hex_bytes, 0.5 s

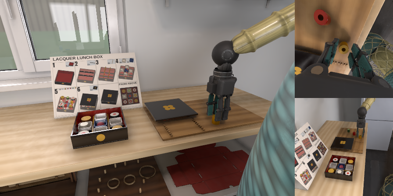R 269 301 589, 0 100 0, 25 0 -97, 40. Base. Camera 356, -1 36 93, 100 3 0

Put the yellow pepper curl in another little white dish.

7F87FA806800800800CBC800800800
